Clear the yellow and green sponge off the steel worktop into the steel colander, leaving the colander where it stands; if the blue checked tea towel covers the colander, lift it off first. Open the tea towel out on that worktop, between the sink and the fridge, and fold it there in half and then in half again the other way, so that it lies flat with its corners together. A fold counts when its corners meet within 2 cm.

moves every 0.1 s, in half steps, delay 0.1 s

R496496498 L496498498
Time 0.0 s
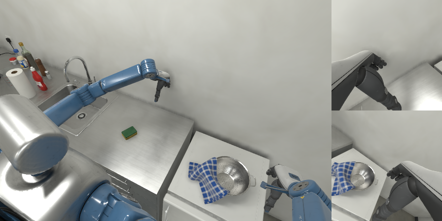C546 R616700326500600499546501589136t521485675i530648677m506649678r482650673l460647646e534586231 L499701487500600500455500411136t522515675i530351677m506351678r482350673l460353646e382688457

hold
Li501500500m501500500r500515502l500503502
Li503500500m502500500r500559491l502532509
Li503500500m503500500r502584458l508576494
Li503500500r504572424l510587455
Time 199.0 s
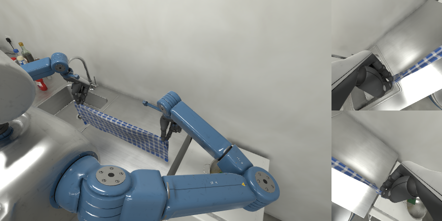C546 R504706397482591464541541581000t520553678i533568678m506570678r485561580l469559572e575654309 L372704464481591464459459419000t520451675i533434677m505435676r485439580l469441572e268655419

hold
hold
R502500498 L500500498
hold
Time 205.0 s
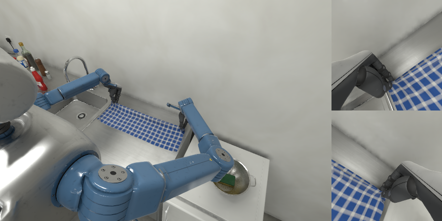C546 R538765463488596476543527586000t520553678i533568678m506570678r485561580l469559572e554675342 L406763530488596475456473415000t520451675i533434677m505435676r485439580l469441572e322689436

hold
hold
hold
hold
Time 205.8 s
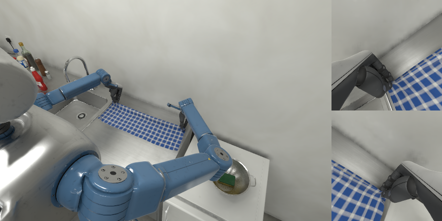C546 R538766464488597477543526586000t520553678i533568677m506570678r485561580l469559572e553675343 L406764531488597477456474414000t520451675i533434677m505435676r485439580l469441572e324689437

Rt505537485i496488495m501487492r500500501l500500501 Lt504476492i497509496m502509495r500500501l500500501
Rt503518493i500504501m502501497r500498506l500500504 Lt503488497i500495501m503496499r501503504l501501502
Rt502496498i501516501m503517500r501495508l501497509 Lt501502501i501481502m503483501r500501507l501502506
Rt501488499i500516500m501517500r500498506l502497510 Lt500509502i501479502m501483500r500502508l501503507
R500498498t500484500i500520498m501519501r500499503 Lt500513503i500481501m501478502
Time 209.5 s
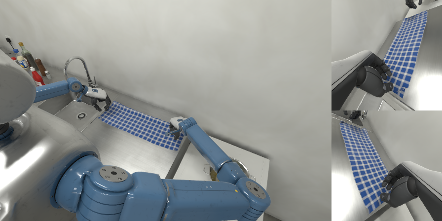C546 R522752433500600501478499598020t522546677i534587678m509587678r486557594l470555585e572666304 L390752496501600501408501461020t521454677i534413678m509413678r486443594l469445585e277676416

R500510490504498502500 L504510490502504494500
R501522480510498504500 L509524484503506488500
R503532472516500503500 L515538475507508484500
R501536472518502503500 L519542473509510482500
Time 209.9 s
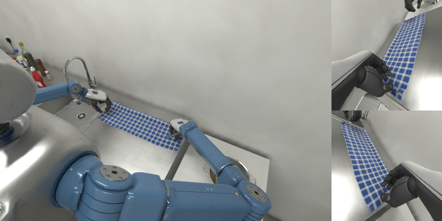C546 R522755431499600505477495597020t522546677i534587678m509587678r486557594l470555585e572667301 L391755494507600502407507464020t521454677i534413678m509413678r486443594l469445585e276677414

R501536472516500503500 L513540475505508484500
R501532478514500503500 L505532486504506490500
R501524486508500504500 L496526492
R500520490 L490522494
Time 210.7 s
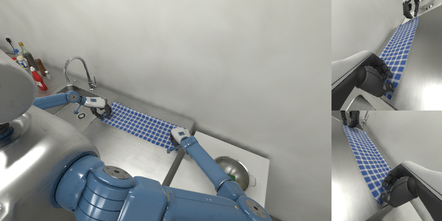C546 R522766426496599516478483596020t522546677i534587678m509587678r486557594l470555585e569673290 L390766489516598506406517470020t521454677i534413678m509413678r486443594l469445585e274681407

R502512494 L480498495
R502512496 L482500495
R500512496 L486504495
R500512494 L492508496
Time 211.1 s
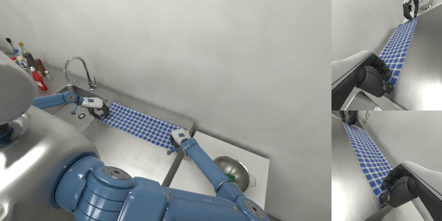C546 R523769425496599517478483596020t522546677i534587678m509587678r486557594l470555585e569673290 L387767489516598506406517470020t521454677i534413678m509413678r486443594l469445585e272680406

R500508494
L500504496
R500506498t500497501
Rt500496501
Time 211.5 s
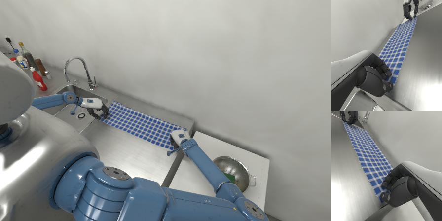C546 R523769425496599517478483596018t521548676i534587678m509587678r486557594l470555585e569674290 L386767488516599506406517470018t521452676i534413678m509413678r486443594l469445585e272680406

Lt500503500
Rt500496501 Lt499503501
R500504496 L500500498t499504501
R500488496t500495501 L500484498e498492506
R500472498 L502468498t499504501e492480510
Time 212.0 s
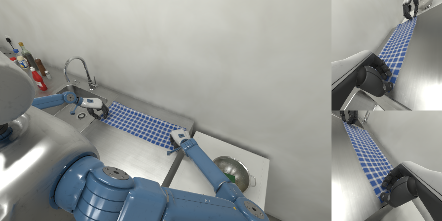C546 R523769425496599516478483596018t521547676i534587678m509587678r486557594l470555585e569674290 L386767488516599505406517470019t521453676i534413678m509413678r486443594l469445585e272680406

R500460506500504500500 L506458504500494500500e497482512
R499460514496510500500t500501500 L512460509496488502500t500499500
R499472528492518500500t500502500 L523474519494480506500
R500486544488526503500e484528551 L533486528492470510500
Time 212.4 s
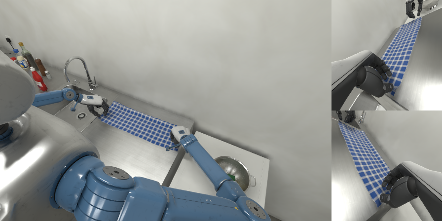C546 R523762428497599514485486598022t521544677i534587678m509587678r486557594l470555585e569674292 L388759491514599504409514461021t521455677i534413678m509413678r486443594l469445585e272676409

R503494554486532503500e477534565 L540494534491466512500
R503496556484534501500 L542496538493464512500
R501496554484534501500 L542496538493464512500
R500496552486532501500 L540494534493464512500
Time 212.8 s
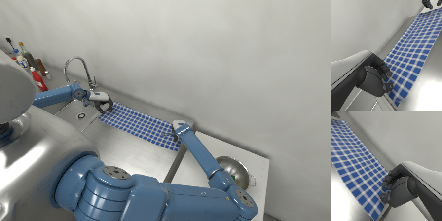C546 R523761438496600504506496600021t521545677i534587678m509587678r486557594l470555585e565679301 L395759498506600499419504441021t521455677i534413678m509413678r486443594l469445585e279682413

R502494552486532499500 L538492534495464512500
R503494554486532499500 L540494534495466512500
R501496554486532501500 L540496534493466512500
R502498550486532501500 L540498534493466512500
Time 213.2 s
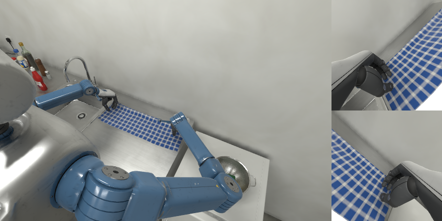C546 R523761449495600494530507595021t521545677i534587678m509587678r486557594l470555585e558685317 L403758506499600493437494422021t521455677i534413678m509413678r486443594l469445585e294691418

R502504540488524499500 L531502529495470512500
R501512526492516498500 L525506519496478510500
R503522514e482506533 L515518511
R502528506e487506519 L510528508502496502500
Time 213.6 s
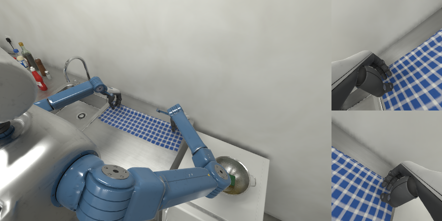C546 R524763457493599487545515588021t521545677i534587678m509587678r486557594l470555585e551687330 L409760512494599487455486412021t521455677i534413678m509413678r486443594l469445585e308696423

R506524508502500498500 L506528508
R509514516 L509520512
R511506520 L511510518
R511502522 L513504521
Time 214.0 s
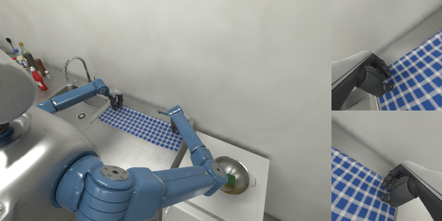C546 R525768460493599487544515588021t521545677i534587678m509587678r486557594l470555585e549688333 L410765514494599487455486412021t521455677i534413678m509413678r486443594l469445585e313698423

R511504516 L509504518
R506506510 L506506510
R502504502 L504504502
hold
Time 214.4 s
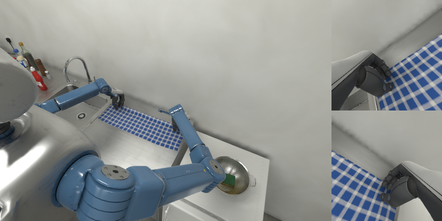C546 R527770463493599487545515588021t521545677i534586678m509587678r486557594l470555585e548688336 L412767518494599487455486412020t521455677i534413677m509413678r486443594l469445585e317698425

L500498496500500500500
Li500499501
Ri500501500
L500500498
hold
R500498498
hold
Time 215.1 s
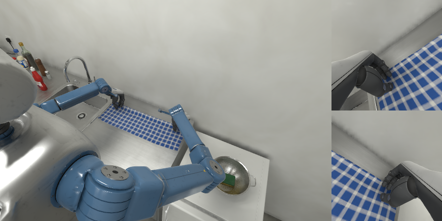C546 R527770463494599488545514588021t521545677i534587678m509587678r486557594l470555585e548688336 L412767518494599488455486412020t521455677i533414678m509413678r486443594l469445585e317698425

R500498500
hold
Li501498500
hold
R500490496 L498490498
R500474496 L500474498i500498501
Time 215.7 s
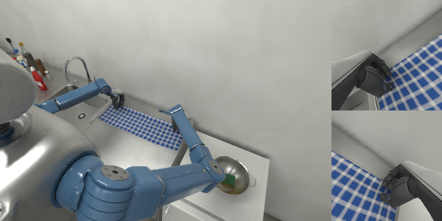C546 R527770464494599487545514588021t521545677i534587678m509587678r486557594l470555585e547688336 L412767518494599488455486412020t521455677i534413678m509413678r486443594l469445585e317698425

R494462500 L506462494
R478458503 L517458483i499501500
R456468508 L535466470
R431482515e474502541 L556480455
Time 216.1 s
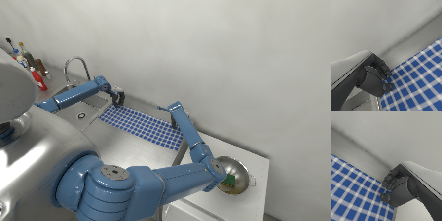C546 R524762464494599488545514588021t521545677i534587678m509587678r486557594l470555585e548687337 L414760516494599488455486412021t521455677i534412678m509413678r486443594l469445585e316697426

R415494520e462508550 L570492447
R411498522e456512550 L573496442
R413496522e454512548 L571496443
R417494520e454510546 L567496445
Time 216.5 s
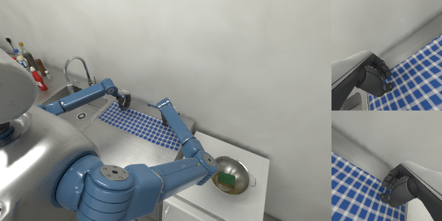C546 R506761469494599488545514588021t521545677i534587678m509587678r486557594l470555585e542688344 L429759506494599488455486412021t521455677i533413678m509413678r486443594l469445585e323701425

R431500517 L556500455
R451512512 L543510468
R474522507 L523522483
R492528506 L512530495
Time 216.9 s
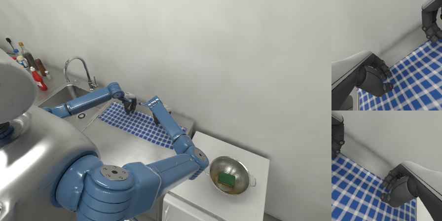C546 R493763473494599487545514588021t521545677i534587678m509587678r486557594l470555585e534691351 L440760498494599488455486412021t521455677i533413678m509413678r486443594l469445585e331704424

R502528508 L506526506
R507518512 L509516512
R511506516 L511506516
R513500517 L511502520
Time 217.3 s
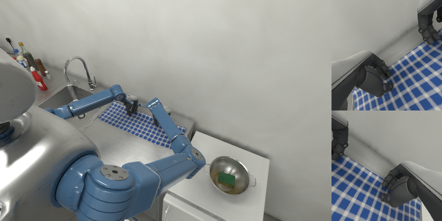C546 R494768476494599487545514588021t521545677i534587678m509587678r486557594l470555585e531692353 L442765500494599487455486412021t521455677i533413678m509413678r486443594l469445585e334706423

R511502516 L509502516
R507506512 L507506512
R502496504 L504496506
R502474498 L502474500
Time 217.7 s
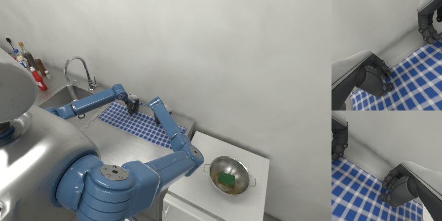C546 R495769479493599487544514588021t521545677i534587678m509587678r486557594l470555585e529692355 L443767503494599487455485412020t521455677i533414678m509413678r486443594l469445585e337705424

R502454494t500498500i500503500m500503500e512482509 L502456496502502500500t500502500i501496500m500497500
R498446490t500494500i500506500m500506500 L504450494502504500500t500506500i500493500m500493500e501484520
R493454484500492500500t500491500i500509500m500509500 L506458494502512498500t500509500i500491500m500490500
R487468477502478500500t500489499i500511500m500511500 L504474496502522498500t501511500i500490500m500489500
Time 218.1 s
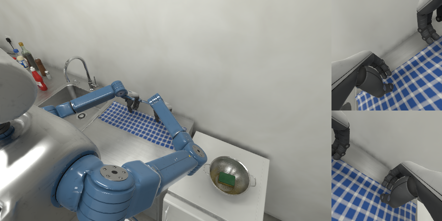C546 R495760478494599488543513589032t521540677i534593678m509593678r486557594l470555585e533689355 L444758503494599489451487413032t521460677i533407678m509407678r486443594l469445585e335702427

R485480471504468500500t500490499i500510500m500510500 L504486496502532496500t501510500i500490500m500490500
R480486465506464502500 L506488496502536494500
R480488459506464502500 L504488496504536494500
R480488457506464502500 L506488494504536494500
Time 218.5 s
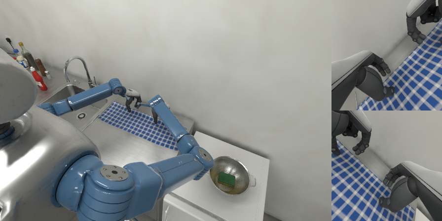C546 R492757472497600491523510597051t521531676i534603678m509603678r486557594l470555585e538688350 L445756503494600492434490426051t522469677i533397678m509397678r486443594l469445585e332700429

R480488457506462502500 L506490492504536494500
R480490457506462502500e533484470 L506490494502536492500
R478490457506462502500e531482475 L508492494502536492500
R478490459506464502500e527482477 L510490494504536494500
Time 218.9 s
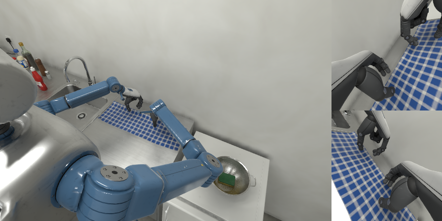C546 R487754464499600495495505600052t521530676i534603678m509603678r486557594l470555585e546686341 L447754502496600496416495447052t522470677i533397678m509397678r486443594l469445585e329697431

R476492463506464502500 L510492492504536494500
R474492467506462502500 L512494489504536494500
R473494471504462502500 L513496487502536494500
R469496477502462502500 L518496489500536496500
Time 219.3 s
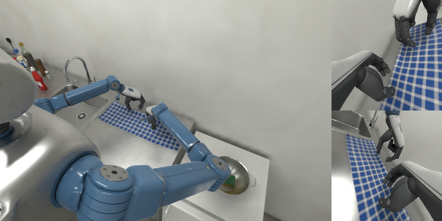C546 R481753456500600500464500593052t521530676i534603678m509603678r486557594l470555585e553682336 L450753501500600501403500475052t522470677i533397678m509397678r486443594l469445585e329693434

R467498486502462502500 L520496489500536498500
R465500490500462502500 L519498487498538498500
R462502494498464500500 L521498487498538498500
R460502498498464500500 L525500485498536500500
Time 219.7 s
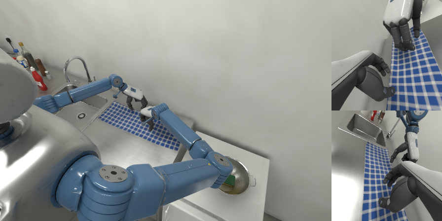C546 R475753454500600501443499582052t521530676i534603678m509603678r486557594l470555585e554679338 L453753499501600500400501499052t522470677i533397678m509397678r486443594l469445585e333692437

R458504500500462502500 L525500485500536500500
R458504502500462502500 L525500483500536500500
R458506502500464502500 L525500483500536500500
R458502502500466500500 L527502483500534500500
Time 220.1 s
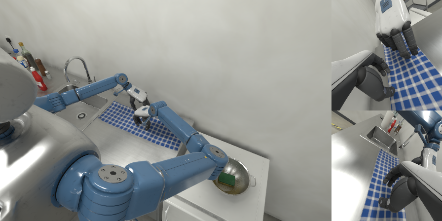C546 R466755454500600501422499563052t521530676i534603678m509603678r486557594l470555585e550677345 L459754496501600500404501526052t522470677i533397678m509397678r486443594l469445585e343690440

R466502500500470500500 L521500487500528500500
R474502499500478500500 L516500489498520500500
R486500499498488502500 L510498494500512500500
R494498498
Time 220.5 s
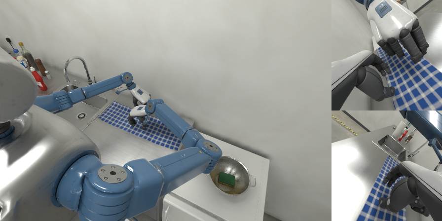C546 R459756455499600500411499545052t521530676i534603678m509603678r486557594l470555585e545677353 L464754494502600500411502545052t522470677i533397678m509397678r486443594l469445585e353688442

R500498498500500500500
hold
hold
hold
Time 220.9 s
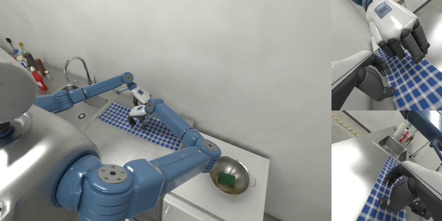C546 R459756455499600500411499545052t521530676i534603678m509603678r486557594l470555585e545677353 L464754494501600500411501545052t522470677i533397678m509397678r486443594l469445585e353688442

hold
L500498498
L500498498
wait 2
R498508498t500498501i500502500m500502500 L510506496t500502500i500498500m500498500
R496520498500498500500 L520516491500498502500
R494530496500496500500t500498500e484510511 L527524487500496502500
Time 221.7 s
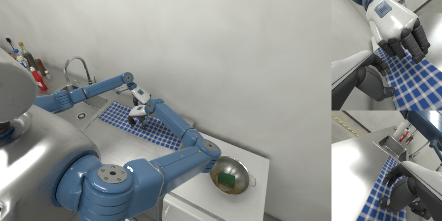C546 R459756455499600500411499545052t521530676i534603678m509603678r486557594l470555585e545678353 L464755494501600500411501545052t522470677i533397678m509396678r486443594l469445585e354688442

R494534498500496500500 L529526489500496500500
R494528498502496500500 L525522489
R494522498 L520516491502498500500
L510508494502498500500
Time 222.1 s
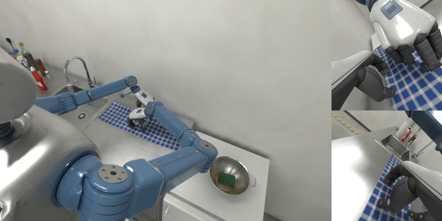C546 R458764455499600500409499542056t521528676i534605678m509605678r486557594l470555585e541681354 L471761492501600499410501543055t522471677i533395678m509395678r486443594l469445585e361690440

R498500496
hold
hold
R498510500 L502508496
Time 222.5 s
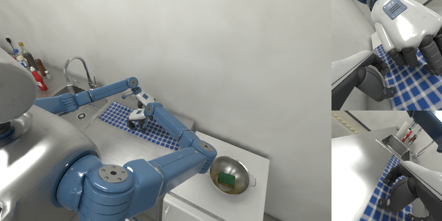C546 R458765455499600500409499542056t521528676i534605678m509605678r486557594l470555585e541681354 L472762492500600500409501542055t522471677i533395678m509395678r486443594l469445585e361690440

R496520500 L502520496
R496524498 L502524496
R498520498 L500520498
R498518498 L500518498
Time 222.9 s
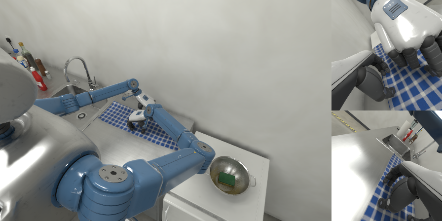C546 R457768455499600500409499542056t521528676i534605678m509605678r486557594l470555585e540683354 L472766491501600499409501543055t522471677i533395678m509395678r486443594l469445585e363691439

R500516498 L498516496
R502514498 L498514496t499501500
hold
Rt501501501 L498514498
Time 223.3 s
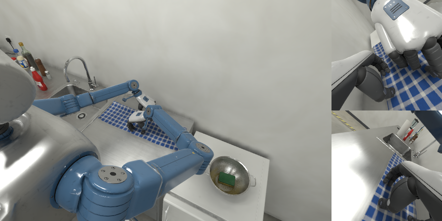C546 R457770455500600500409499542056t521527676i534605678m509605678r486557594l470555585e538683354 L472768491500600500409500542056t521472677i533395678m509395678r486443594l469445585e364691438

hold
Ri500499501m500498500 Lt500498500i500502500m500501500
R500514496t500505500i500496500m500495500 Lt500495500i500505500m500504500
Ri500495500m500495500
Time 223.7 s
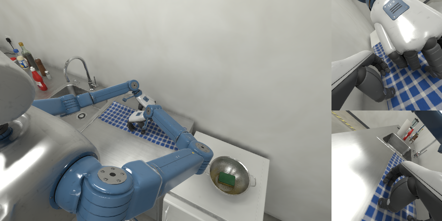C546 R457770456500600500409500542056t522528677i534605678m509605678r486557594l470555585e538683355 L472768491500600500409500542056t521472677i533395678m509395677r486443594l469445585e364691438

R500514496t500506500i500494500m500495500 L498514496i500505500m500504501
Rt500501500i500495500m500495500 Lt499500500i500505500m500504501
Ri500495500m500495500 Li500505500m500504500
Rt500499500i500494500m500495500 Li500505500m500505500
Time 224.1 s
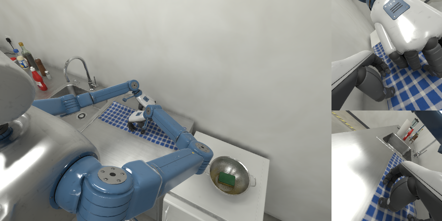C546 R457770456500600500409500543048t521530677i534600678m509598678r486557594l470555585e538683355 L473768491500600500409500542049t521471677i534401678m509400678r486443594l469445585e364691438

Rm500495500 Lt500499500i500505500m500505500
R502514496i499494500m500495500 Li500505500
Ri499494500m500495500 Li500505500m500504500
Ri500494500m500495500 Li500505500m500504500
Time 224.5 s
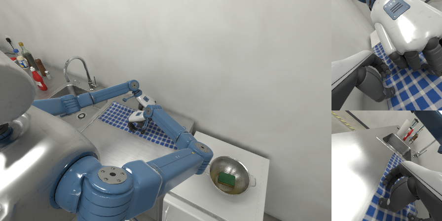C546 R456770456499600500409499543043t521529677i534595678m509592678r486557594l470555585e538684355 L473768491500600500409500542044t521471677i534406678m509406678r486443594l469445585e364691438

Ri500494500m500495500 Li500506500m500504500
Ri500494500m500494500 Li500506500m500504500
Ri500494500m500494500 Li500506500m500504500
Ri500494500m500494500 Li500506500m500504501
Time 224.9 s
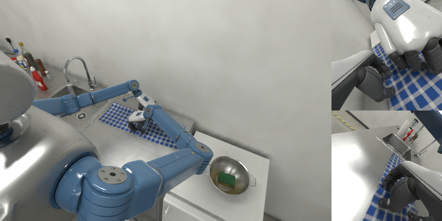C546 R456770456499600500410499543037t521528677i534588678m509585678r486557594l470555585e538684355 L473768491500600500409500542038t521471677i534412678m509411677r486443594l469445585e364691438

Ri500494500m500494500 Li500506500m500504501
Ri500494500m500494500 Li500506500m500505500
Ri500494500m500494500 Li500506500m500505500
Ri500499500m500494500 Li500506500m500505500
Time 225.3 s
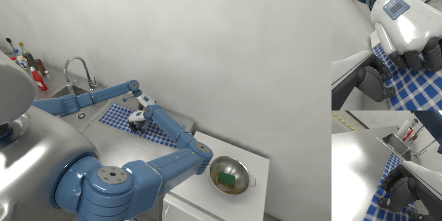C546 R456770456499600500410499543030t521528677i534581678m509578678r486557594l470555585e538684355 L473768491501600500409500542032t521471677i534419679m509417678r486443594l469445585e364691438

Rm500494500 Li500507499m500505500
Rt501511499i499496499m500497498r500500499 Li500507499m500505500
Rt502524496i498489497m499493495r500500496l500501497 Li500506499m500505500
Rt503536491i497483494m499488492l501500496 Lm500504500
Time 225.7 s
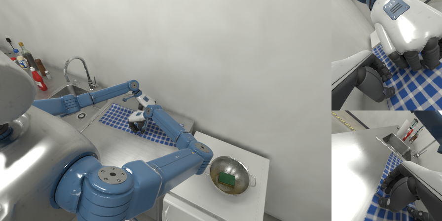C546 R456770456499600500410499543023t521530677i534578678m509571678r486557594l470555585e538684355 L473768491500600500409500542025t521471677i534427678m509423678r486443594l469445585e364691438

Rt503533490i497484494m499486493r500500496l501501496 Lm500504500
Rm499486493r500500496l501501496 Lm500504501
Rt502524492i497488496m497486494r500500496 Lt501483498i498505498m499504498r500500498l501499498
Rt502526492i496487496r500501496l500501497 Lt502470494i496511496m499508495r500500496l501499496
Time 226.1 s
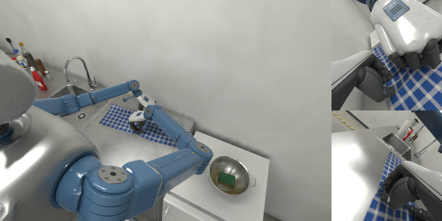C546 R457771456499600501409499542000t522547674i533568676m511568676r486557589l470557580e538684354 L473768491500600500409500542019t522470676i534431678m509429677r486443594l469445585e364691438

Rt502527491i496486495r500501496l500501497 L496512498t503460489i495515494m498512492r500500496
Rt503529491r500501496l500501497 Lm499512494r500500496l501499496
R500512496t503530490i497486494r499501496l500501497 L498510498t501472491m499513494r500500496l501499496
Rr499501496l500501497 Li497514494r500500496
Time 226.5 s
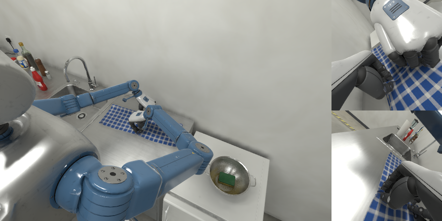C546 R457771456499600501409499542000t522546675i532567677m511567677r486558584l470558576e538684354 L472768491500600500409500542000t524454674i532433677m507433675r486443589l470444580e364691438

Rr499501497 L498510496t500472491m498513494r500499496l500499497
R498512496i496487494r500502498l500501498 L500510496r500499496l500499497
Rt502531489 Lt500472490i495513494r500499496l500499497
Rr500502499 Lt499471490r499499496l500499497
